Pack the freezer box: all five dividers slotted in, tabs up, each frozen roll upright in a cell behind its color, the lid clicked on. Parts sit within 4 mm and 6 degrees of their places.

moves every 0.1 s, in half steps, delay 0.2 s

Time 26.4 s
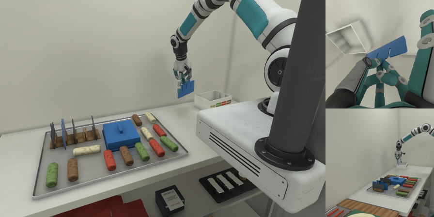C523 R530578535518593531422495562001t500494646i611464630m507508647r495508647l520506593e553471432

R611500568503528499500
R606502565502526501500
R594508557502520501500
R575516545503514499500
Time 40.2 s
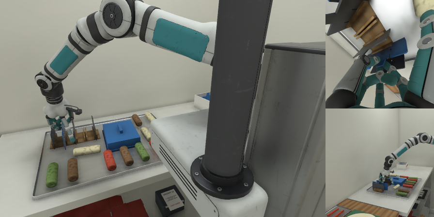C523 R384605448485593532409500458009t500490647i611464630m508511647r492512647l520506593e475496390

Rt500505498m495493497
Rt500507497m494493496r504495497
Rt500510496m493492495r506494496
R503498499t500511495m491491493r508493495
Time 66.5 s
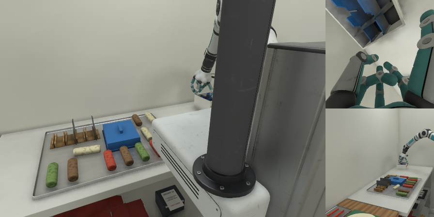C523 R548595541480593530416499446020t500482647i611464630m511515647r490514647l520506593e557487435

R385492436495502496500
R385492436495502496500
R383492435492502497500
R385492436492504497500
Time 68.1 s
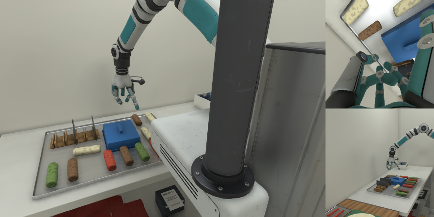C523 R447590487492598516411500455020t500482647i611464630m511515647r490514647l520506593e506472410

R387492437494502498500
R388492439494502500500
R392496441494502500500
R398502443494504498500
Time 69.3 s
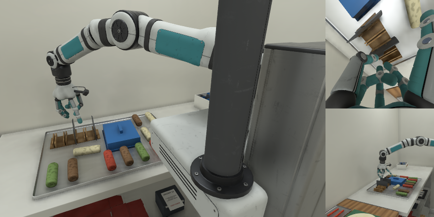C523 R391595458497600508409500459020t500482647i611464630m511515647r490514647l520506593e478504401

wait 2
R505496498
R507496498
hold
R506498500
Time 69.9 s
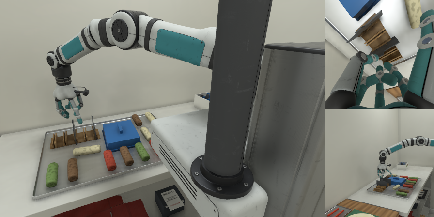C523 R392595458496600508409500459020t500482647i611464630m511515647r490514647l520506593e478504401

R504498500
hold
R503498499
R503502499
R503510499
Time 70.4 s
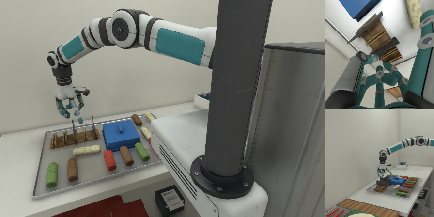C523 R392595458496600508409500459020t500482647i611464630m511515647r490514647l520506593e478504401

R503518499
R503524499
R503526499
R504524500
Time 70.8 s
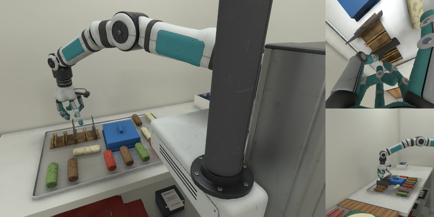C523 R392597458497600508409500459020t500482647i611464630m511515647r490514647l520506593e477506401

R504516501
R502508501
hold
R505500498
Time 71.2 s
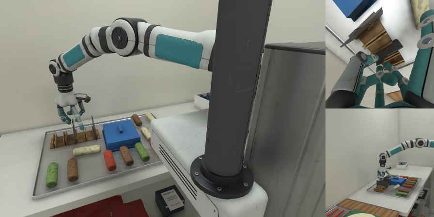C523 R392604458497600508409500459020t500482647i611464630m511515647r490514647l520506593e477509401

hold
hold
R503496499t500510500m496495500r504495500
hold
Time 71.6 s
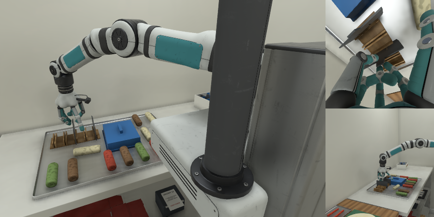C523 R392605458497600508409500459020t500482647i611464630m511515647r490514647l520506593e477510402

Rt500512497m496495499r504495499
Rm495493497r505493497
Rt500504498m495493497r505493497
Rt500505497r506492496
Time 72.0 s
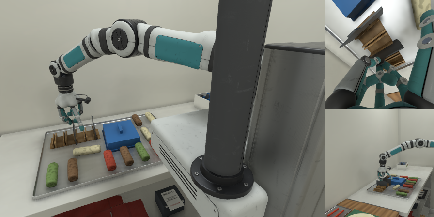C523 R392604458496600508409500459008t500490647i611464630m508511647r492511647l520506593e477510402

Rt500508496m494493496r507492495
Rt500510496m493492495r508491494
Rt500511495m491492494r509490492
Rt500512494m490491492r510490492
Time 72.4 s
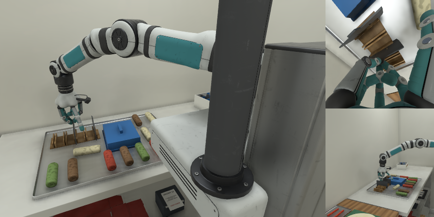C523 R392604458496600508409500459002t500493646i611464630m507508647r494507647l520506593e477510402

Rt500513492m489491492r510491492
hold
R503496499
R503488499
R505476498
R505452498
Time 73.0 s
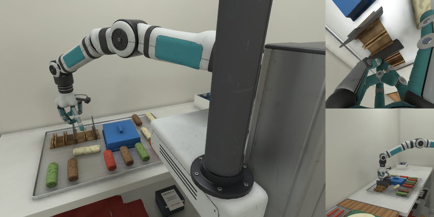C523 R392604458496600508409500459001t500494646i611464630m506508647r494508647l520506593e477510402

R504426500
R508406501
R515396506
R540412519
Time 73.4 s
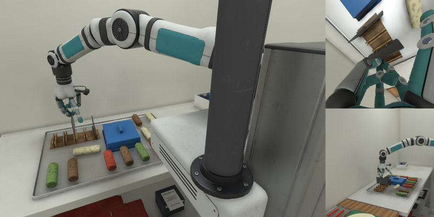C523 R392595458496600508409500459001t500494646i611464630m506508647r494508647l520506593e478504401

R566440535497498501500
R592468551
R609490562500498500500
R615498564500496500500
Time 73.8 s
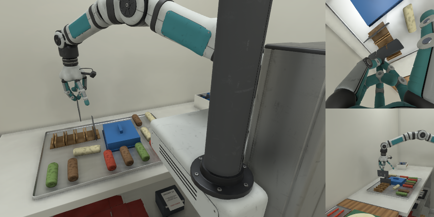C523 R402576464495600508409499458001t500494646i611464630m506508647r494508647l520506593e484489401

R616498562
R617498563500498500500
R617500565500496500500
R616500567499496502500
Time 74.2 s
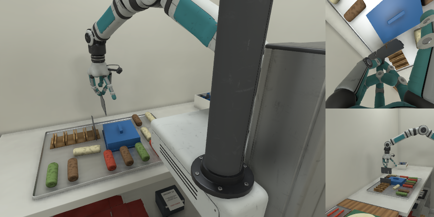C523 R427576478495600507410498456001t500494646i611464630m506508647r494508647l520506593e497477406

R617500565
R617498565500498500500
R615498564500496500500
R615500564
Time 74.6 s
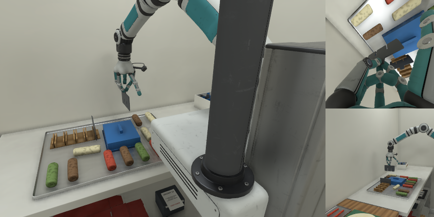C523 R453576493493600507411497454001t500494646i611464630m506508647r494508647l520506593e509472412

R617500565500498500500
R617498565500498500500
R617498565499496502500
R615500564
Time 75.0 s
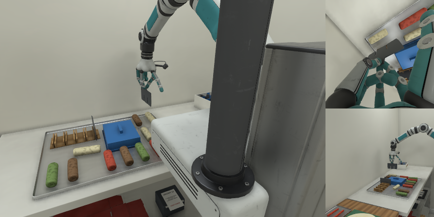C523 R478576508493600506412496452001t500494646i611464630m506508647r494508647l520506593e520471418

R614500566500498500500
R615500564500496500500
R617500565
R617500565500498500500
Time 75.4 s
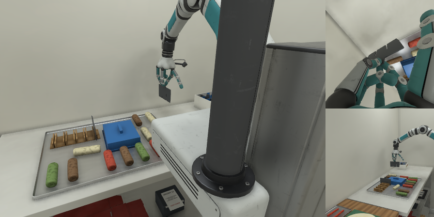C523 R500577520491600505413495450001t500494646i611464630m506508647r494508647l520506593e531476426

R613500563500498500500
R602500557500498500500
R587500547502498501500
R561500531
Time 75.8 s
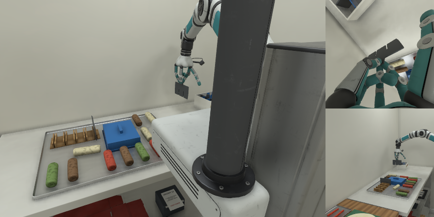C523 R529577537491599504415494448001t500494646i611464630m506508647r494508647l520506593e542487435

R536500518500500500500
R514500507
hold
R500496496
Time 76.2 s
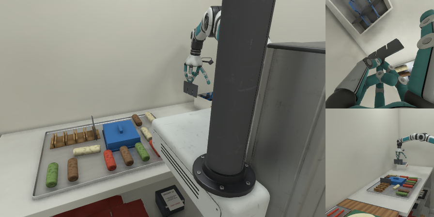C523 R540578543490599504415494447001t500494646i611464630m506508647r494508647l520506593e549499440

hold
B500499500
B500492500
B499480500
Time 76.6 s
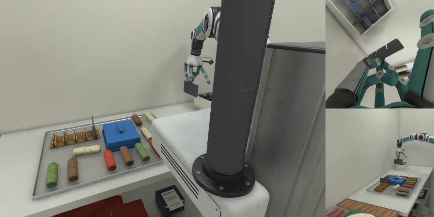C523 R541578543490599504415494447001t500494646i611464630m506508647r494508647l520506593e549499440

R504500500 B498466500
B498454500
B498447500
B497444500
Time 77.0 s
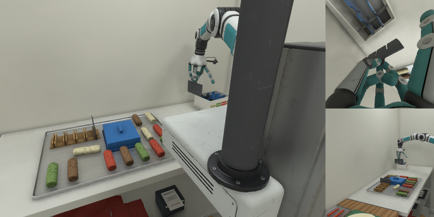C523 R550578547491599504415494447001t500494646i611464630m506508647r494508647l520506593e557499443

B497447500
B498453500
B498462499
B499474499
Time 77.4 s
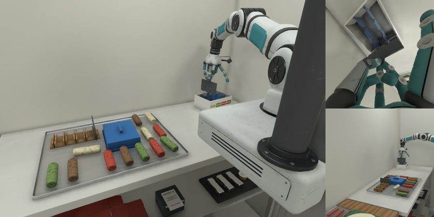C523 R574578557490599504415494448001t500494646i611464630m506508647r494508647l520506593e579499452

B500489500
hold
hold
hold
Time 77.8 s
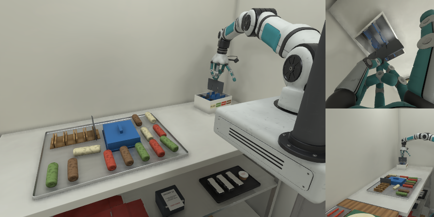C523 R583578560490599504415493448001t500494646i611464630m506508647r494508647l520506593e590499457

hold
hold
hold
hold
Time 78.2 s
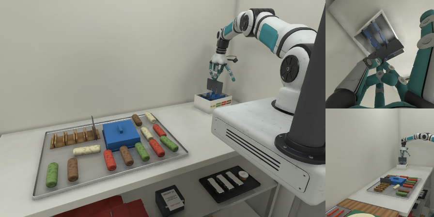C523 R582578560490599504415494448001t500494646i611464630m506508647r494508647l520506593e590499456

hold
R498500495503500497500
R496504494504498495500
R493510495504498495500
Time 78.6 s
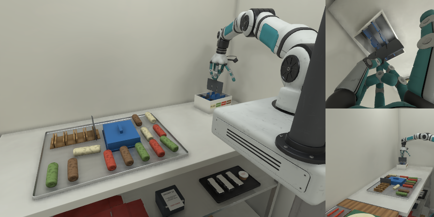C523 R582578560491599504415494448001t500494646i611464630m506508647r494508647l520506593e590499456

R492518497505498493500
R497526497
R499528497
R501530496
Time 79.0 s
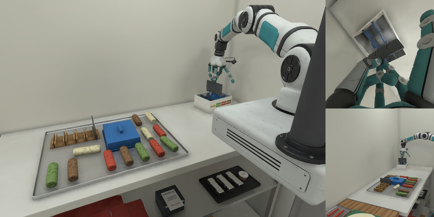C523 R581581560494600507416499446001t500494646i611464630m506508647r494508647l520506593e588497456

R501526496
R501520496
R501512498
hold
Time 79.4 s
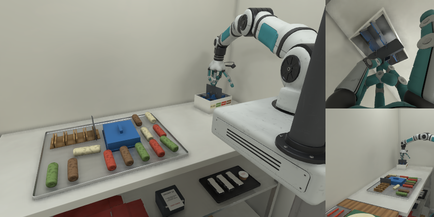C523 R581588559495600507416500446001t500494646i611464630m506508647r494508647l520506593e588499456

R499498497
hold
hold
hold
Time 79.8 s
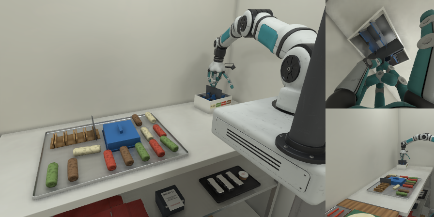C523 R580590560495600507416500446001t500494646i611464630m506508647r494508647l520506593e588500457

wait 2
R498498495
hold
R499498497
R501498498
hold
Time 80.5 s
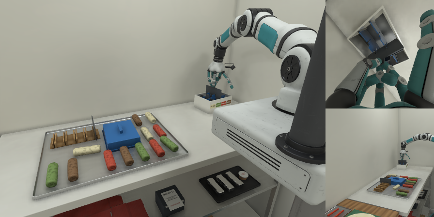C523 R580589559495600507416500446001t500494646i611464630m506508647r494508647l520506593e588499456

R501502498
R501510496
R501522496
R501534498
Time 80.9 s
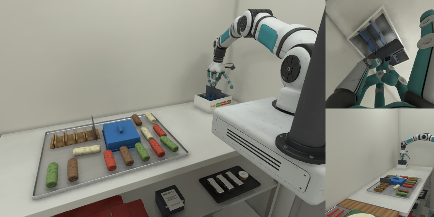C523 R580590559495600507416500446001t500494646i611464630m506508647r494508647l520506593e588500457

R501542498
R499544497
R500538496
R501528496
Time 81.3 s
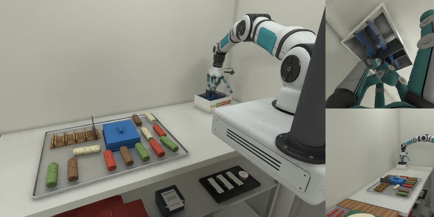C523 R580599560495600507416500446001t500494646i611464630m506508647r494508647l520506593e588504458

R500520496
R499514497
hold
hold
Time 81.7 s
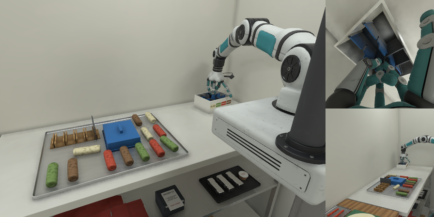C523 R581604560495600507416500446001t500494646i611464630m506508647r494508647l520506593e588508459

R498500495
hold
hold
R497500497
R496500499
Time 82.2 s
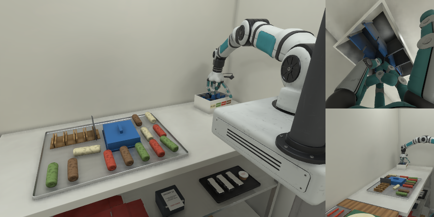C523 R581605560495600507416500446001t500494646i611464630m506508647r494508647l520506593e588508459

R493500502
R492500504
R492500504
hold
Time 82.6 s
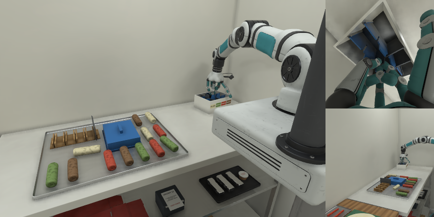C523 R580605560495600507416500446001t500494646i611464630m506508647r494508647l520506593e588509459

hold
R498500499
hold
hold
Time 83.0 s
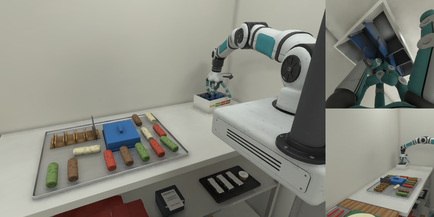C523 R579605561495600507416500446001t500494646i611464630m506508647r494508647l520506593e587511459

Rt500491500m504505500r496505500
hold
Rt500491500r496505501
Rt500491500m504506501r497505501
Rt500497500m506507502r496506502
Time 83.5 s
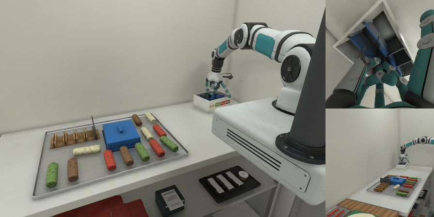C523 R579605561495600507416500446009t500489646i611464630m507510646r492510647l520506593e587511459

Rm507508503r495506502
Rt500502501m508506504r494504503
Rm507501503r494502503
Rm505497501r494498502
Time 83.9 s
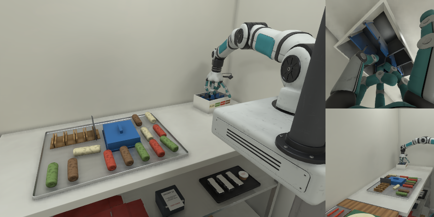C523 R579605561495600507416500446019t500483646i611464630m509515647r491515647l520506593e587511459

Rt500501500m505493501r494496502
Rm504491500r494494501
Rm504491499r494494499
R503500499m503494498r494494498
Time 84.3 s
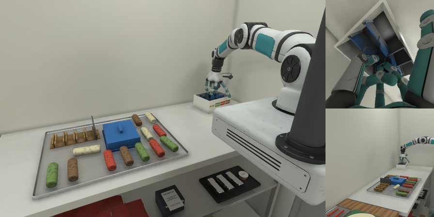C523 R579605561495600507416499446017t500484647i611464630m510514648r491514648l520506593e587511459

R503490499m502499499r494498499
R501476498500502500500m502507501r496503500
R488460491500508500500m498510501r499508501
R473456481499516497500t500499500m498507501r503508501
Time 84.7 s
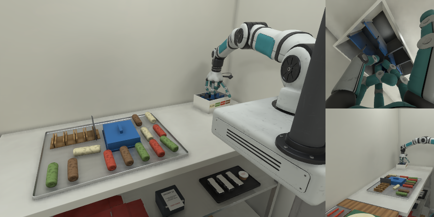C523 R579604561495600507416499446012t500485646i611464630m511506646r488508646l520506593e587511459

R450462469497528497500t500498500m499503500r503504500
R429476457494542498500
R412486448494550498500m501500499
R407490446492554497500t500499500
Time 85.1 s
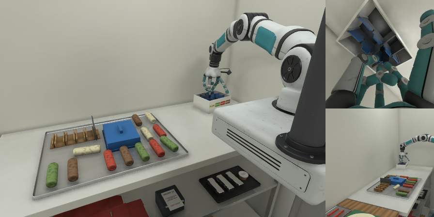C523 R573596557497600506409500458019t500484646i611464630m510515647r489515647l520506593e584501457

R406492444492556499500
R406494444491556501500
R406494444491556501500
R406494444490556503500
